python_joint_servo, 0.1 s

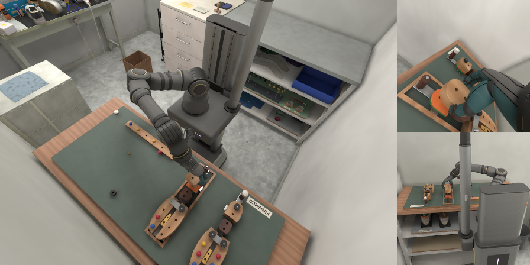R joints 39 77 101 109 -65 60 -15, 400 255 114, -1 0 -100, 10 100 0, 48, tips 13 9 104, 18 69 105, 3 69 105. Torso joints 523. Base. Camera 630 386 773, -49 -30 -82, -59 80 7
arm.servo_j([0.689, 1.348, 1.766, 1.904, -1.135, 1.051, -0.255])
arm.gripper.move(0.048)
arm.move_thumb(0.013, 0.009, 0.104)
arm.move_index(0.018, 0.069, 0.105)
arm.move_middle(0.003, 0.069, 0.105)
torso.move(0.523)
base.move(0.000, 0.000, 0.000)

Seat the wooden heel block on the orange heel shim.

arm.servo_j([0.656, 1.375, 1.769, 1.865, -1.112, 1.088, -0.358])
arm.gripper.move(0.033)
arm.move_thumb(0.012, 0.023, 0.103)
arm.move_index(0.018, 0.060, 0.104)
arm.move_middle(0.003, 0.064, 0.104)
